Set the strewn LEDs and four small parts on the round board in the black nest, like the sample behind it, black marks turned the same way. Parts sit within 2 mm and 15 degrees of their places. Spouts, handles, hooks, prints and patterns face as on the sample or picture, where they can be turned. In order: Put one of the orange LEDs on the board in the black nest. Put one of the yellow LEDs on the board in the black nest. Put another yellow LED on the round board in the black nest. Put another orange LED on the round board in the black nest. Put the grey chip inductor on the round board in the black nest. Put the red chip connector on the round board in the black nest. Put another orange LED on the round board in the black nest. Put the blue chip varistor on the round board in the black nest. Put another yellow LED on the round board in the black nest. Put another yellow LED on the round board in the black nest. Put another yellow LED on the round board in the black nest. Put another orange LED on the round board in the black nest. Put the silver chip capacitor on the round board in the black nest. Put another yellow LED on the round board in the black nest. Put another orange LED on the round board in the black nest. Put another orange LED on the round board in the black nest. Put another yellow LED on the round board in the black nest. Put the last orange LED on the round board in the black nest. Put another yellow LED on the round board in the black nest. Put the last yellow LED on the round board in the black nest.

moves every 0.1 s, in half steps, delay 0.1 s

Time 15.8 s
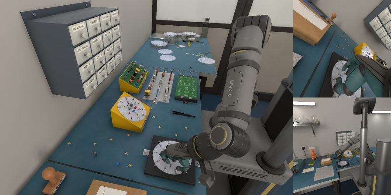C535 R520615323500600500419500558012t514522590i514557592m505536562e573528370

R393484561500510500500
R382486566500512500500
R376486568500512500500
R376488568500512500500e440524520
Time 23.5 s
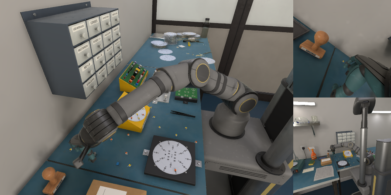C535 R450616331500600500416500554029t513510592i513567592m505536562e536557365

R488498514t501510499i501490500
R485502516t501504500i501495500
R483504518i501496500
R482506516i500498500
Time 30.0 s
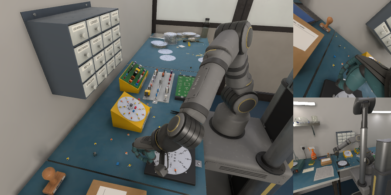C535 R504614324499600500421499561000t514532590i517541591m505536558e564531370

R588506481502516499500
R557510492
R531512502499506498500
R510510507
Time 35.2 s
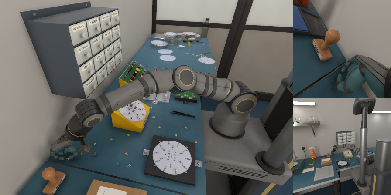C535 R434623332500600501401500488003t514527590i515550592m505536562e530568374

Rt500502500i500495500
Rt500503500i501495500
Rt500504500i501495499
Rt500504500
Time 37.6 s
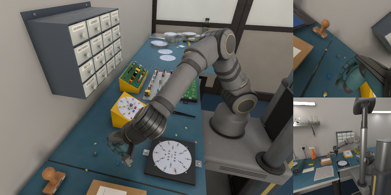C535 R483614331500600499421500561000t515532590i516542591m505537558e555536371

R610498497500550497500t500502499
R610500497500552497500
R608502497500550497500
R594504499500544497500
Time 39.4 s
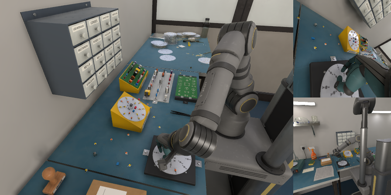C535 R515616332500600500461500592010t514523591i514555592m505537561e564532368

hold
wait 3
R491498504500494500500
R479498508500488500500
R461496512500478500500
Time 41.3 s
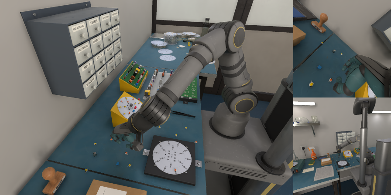C535 R478615341501600500408501540011t515522590i514557592m505536562e558534378

R418508521498452501500
R420508523498452501500
R420510523498452501500
R428510521500458503500
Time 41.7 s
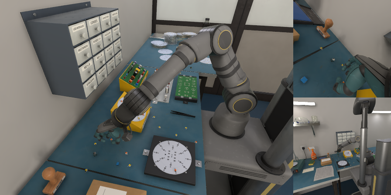C535 R465616345501600500401501514012t515522590i514557592m505536562e551539383

R440512517500466503500e458540537
R458512514501478502500
R471514512500488500500
R483512508
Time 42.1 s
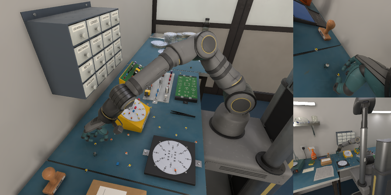C535 R455619347501600500400501495012t515522590i514557592m505536562e544545388

R492508506
hold
hold
hold
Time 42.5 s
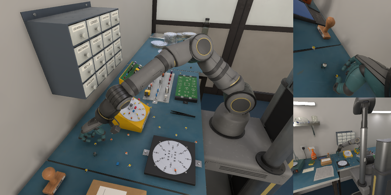C535 R453620348501600500400501494012t515522590i514557592m505536562e544546389

hold
R500506500t500505501i501495500
R500514497
R500518497t500504500i501495500
R500516497i500495500
R500510500i500495500
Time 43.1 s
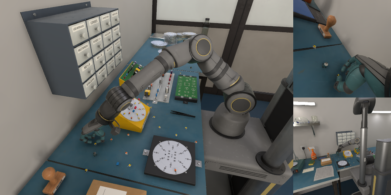C535 R453622348501600500400501494005t515527591i515552592m505536562e543547388

Rt500501500i500495500
Rt500502500i501494500
Rt500503500i501495499
Rt500504500i501495499
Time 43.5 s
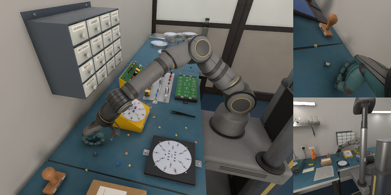C535 R453623348501600500400501494000t515528590i516546592m505536562e543547388

Rt500502500i500499500
Rt500501499i500498499m500500499
Rm500500498
Rm500500497
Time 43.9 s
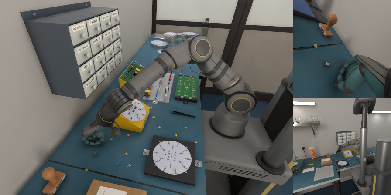C535 R453623348501600500400501494000t514529591i516545592m505536562e543547388

R501498502t501503499i501497499
R501490502m500500498
R503480500
R510474497500504500500t500502499
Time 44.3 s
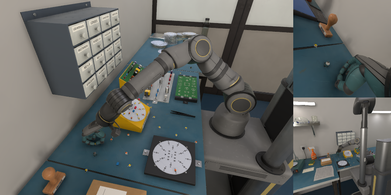C535 R454623348501600500400501494000t515529591i516544592m505537559e543547388

R521472492500510500500
R542476483500520500500
R561478474500528500500
R579482468500536500500
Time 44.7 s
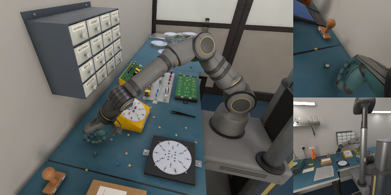C535 R458618346501600500400501500000t515528591i516544592m505537559e548542385

R590482463500542500500
R594484462500544500500
R596484461500546500500
R596488461500546500500
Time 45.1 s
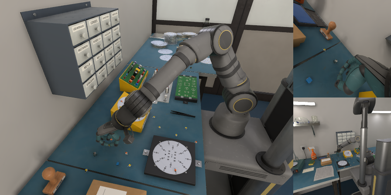C535 R472616340500600500403500524000t515528591i516544592m505537559e557535378

R596490461500546500500e532484473
R596492461500544500500
R596494461500544500500
R597496459499544498500
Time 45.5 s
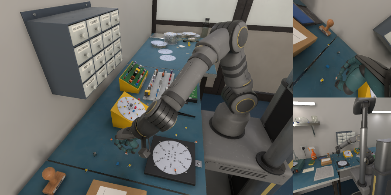C535 R488614333500600500412500548000t515528591i516544592m505537559e562532373

R596498461499546498500
R596500461500546497500
R592502463502544499500
R580504467502538499500
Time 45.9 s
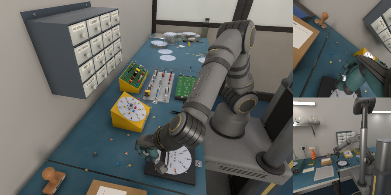C535 R505614326500600499428500569000t515528591i516544592m505537559e564532368

R565506476500530500500
R543510490499520498500
R524512502499512498500
R509512508
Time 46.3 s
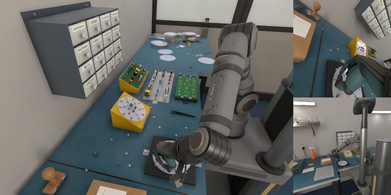C535 R515615322500600500441500580000t515528591i516544592m505537559e564532366

R500508507
hold
hold
hold
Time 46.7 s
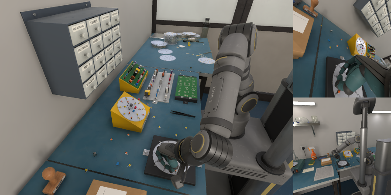C535 R516617323500600500442500581000t515528591i516544592m505537559e563533366

R500506503500502500500
R498512504500504500500
R498516504
R500514503500504500500
hold
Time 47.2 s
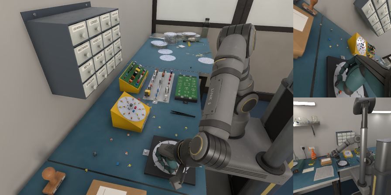C535 R516619323500600500443500582000t515528591i516544592m505537559e562533365

hold
hold
hold
Rt500501499i500499499
Rt500501500i500499500
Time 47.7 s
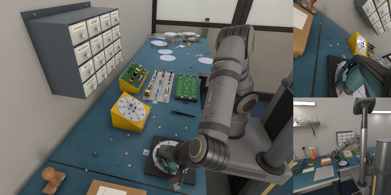C535 R516619323500600500444500583000t515528591i516544592m505537559e562534365

Rt500499500i500501500
Rt500498500i500502500
Rt500497500i500503500
Rt500493501i499510500m500500502
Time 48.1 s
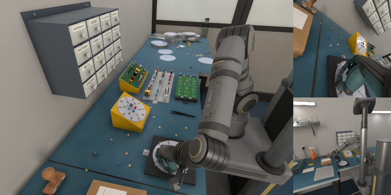C535 R516619323500600500444500583001t515527591i516546592m505537559e562534365

Rt499492501i498511500m500500503
Rt499496500i498509499
Rm500500502
Rt500501499
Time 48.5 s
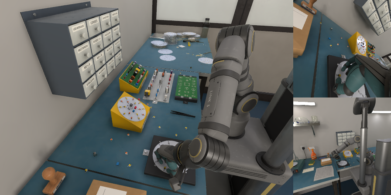C535 R516619323500600500444500583012t514521591i514557592m505536562e562534365

R498496501
R498488501
R491480502500498500500
R481476502500494500500
R458478501500486500500
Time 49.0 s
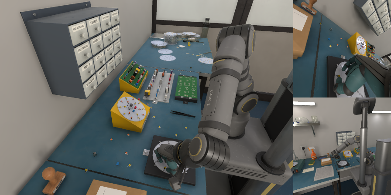C535 R515617323500600500444500583012t514522591i514557592m505536562e563533365

R430482500500478500500
R404488499500472500500e466516508
R386492498498466501500e456524508
R376494498498462501500
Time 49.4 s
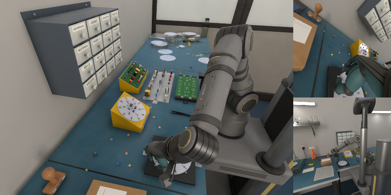C535 R504615322501600500434500575012t514522591i514557592m505536562e558535366

R370498498498460501500
R370500497498460501500
R370506497498460501500
R370510497500460503500
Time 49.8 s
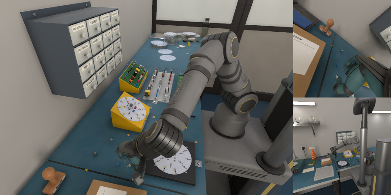C535 R482614322501600500419501559012t514522591i514557592m505536562e550541367

R370514497500460503500
R380516497500464503500
R400516500498470501500
R427516503498478501500
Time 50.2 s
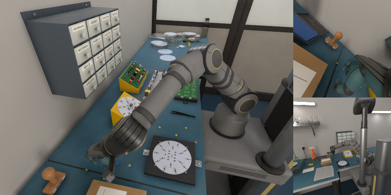C535 R462617321501600500408500540012t514522591i514557592m505536562e541551366

R455516507
R476514508
R490510507
R496504505
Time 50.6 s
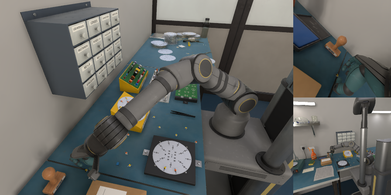C535 R454620322500600500405500533012t514522591i514557592m505536562e538555366

hold
R500500503500498500500
hold
hold
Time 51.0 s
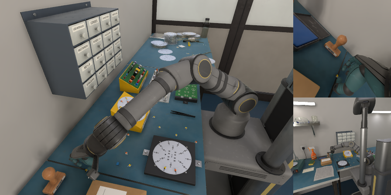C535 R453620322500600500405500532012t514522591i514557592m505536562e538555366

hold
R499506498500502500500t500503500i500497500
R499512498500504500500t501505500i501495500e492512499
R499516498
R500514500i500495500
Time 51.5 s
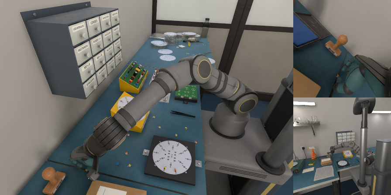C535 R453621322500600500406500533008t514525591i515554592m505536562e537557366

Rt500502500i500495500
Ri501495500
Rt500502500i501495500
R500500503t500502500i501495500
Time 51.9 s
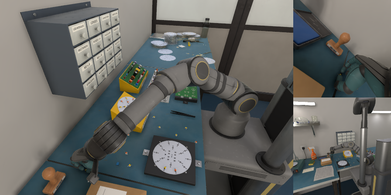C535 R453623322500600500406500533002t515527591i516548592m505536562e536557366

Rt500503500i500495500
Rt500504500
Rt500500499i500499499
Rt500502498i500498498m500500499
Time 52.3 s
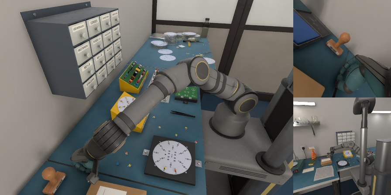C535 R453623322500600500406500533000t515529591i516545593m505536562e536557366

Rm500500498
R501496502t500503499i500497499m500500497
R501488502
R503480500
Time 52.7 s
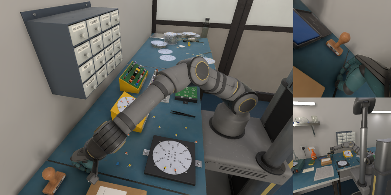C535 R453623322500600500406500533000t515528591i516544592m506536560e536557366

R511474502500506500500
R524472505500512500500
R545474506500522500500
R564476509500532500500
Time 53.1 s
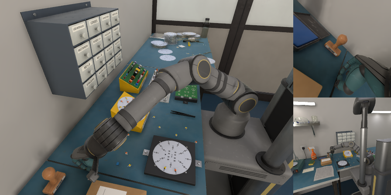C535 R455619322500600500407500537000t515528591i516544592m506536559e538554366

R582480509500540500500
R593480510500546500500
R598482511500548500500
R603484510500550500500
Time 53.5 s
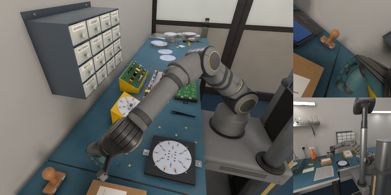C535 R469616323500600500418500557000t515528591i516544592m506536559e545546365

R601488511500550500500
R601490511499550498500e530474497
R601494511499550498500e527478500
R601496511500550497500
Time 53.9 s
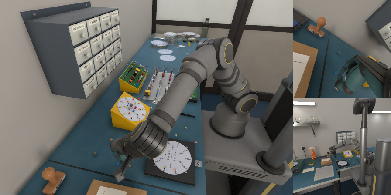C535 R486614325499600499437500578000t515528591i516544592m506536559e551541365

R601498511502550499500
R598500511502550499500
R587502509502544499500
R570506510499536498500
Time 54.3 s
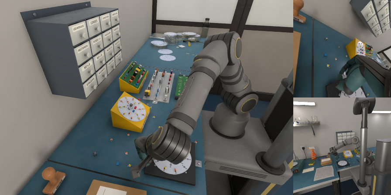C535 R502614327499600500462500592000t515528591i516544592m506536559e556537364

R548510511499522498500
R530514513499512498500
R514512512
R504508509
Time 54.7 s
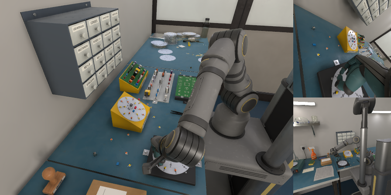C535 R510616328499600500474500597000t515528591i516544592m506536559e558536365

hold
hold
hold
R500506503500506500500
R500512503500512500500
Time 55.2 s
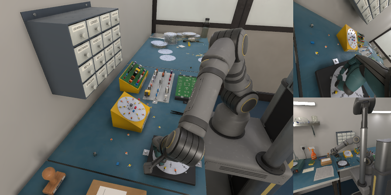C535 R511616329500600500475500597000t515528591i516544592m506536559e558536365

R500516503500512500500
R498514501
hold
hold
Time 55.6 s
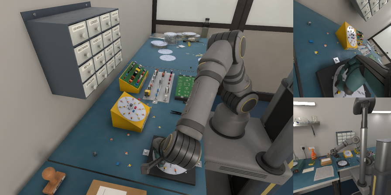C535 R511619329500600500480500598000t515528591i516544592m506536559e556538364

R500500503
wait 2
Rt500501499i500499499
Rt500499500i500499500
Ri500501500
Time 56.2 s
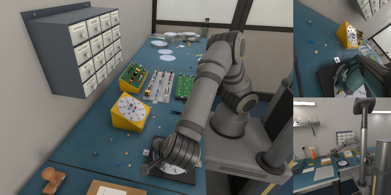C535 R511619329500600500480500598000t515528591i516544592m506536559e556538364

Rt500498500i500502500
Rt500497500i499506500m500500501
Rt499492500i498512500m500500502
Rt500494500
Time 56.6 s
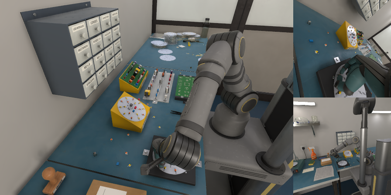C535 R511619329500600500480500598003t515526591i515548592m506536559e556538364

Rt500497500m500500502
hold
Ri500501499
R498496501
R500488503
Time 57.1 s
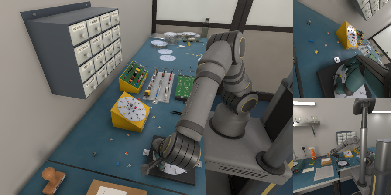C535 R511619329500600500480500598012t514522591i514557592m506536562e556538364

R498480504500498500500
R496474511500494500500m500500501
R488470521500488500500
R480468533500482500500
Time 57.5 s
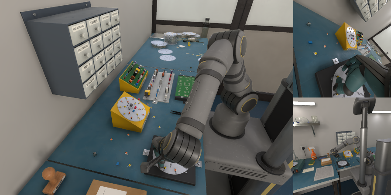C535 R510616330500600500478500598012t514522591i514557591m506536562e558536365

R472466543500474500500
R469464551500468500500
R470470550500470500500
R477484542500476500500
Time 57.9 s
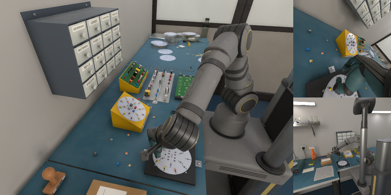C535 R506611337500600500464500593012t514522591i514557591m506536563e564532370

R483496528500484500500
hold
hold
R500500503
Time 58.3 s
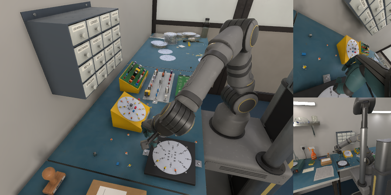C535 R503610341500600500455500590012t514522591i514557591m506536563e566530372

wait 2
B499496500
B497484500
B493468500
B491453500
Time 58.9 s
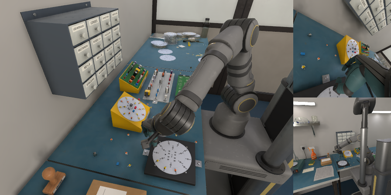C535 R504610344500600500455500590012t514522591i514557591m506536563e569530377

B489446500
B489446500
B490453500
B493467500
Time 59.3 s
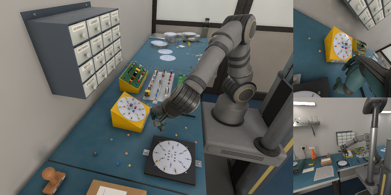C535 R513610364500600500456500590012t514522591i514557591m506536563e577530396

B497484500
hold
hold
hold
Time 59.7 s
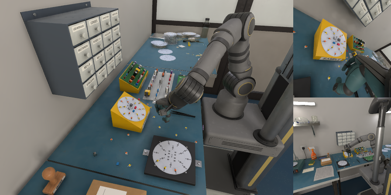C535 R516610369500600500456500590012t514522591i514557591m506536563e579530400

hold
hold
R497498512500494500500
R492494526500488500500
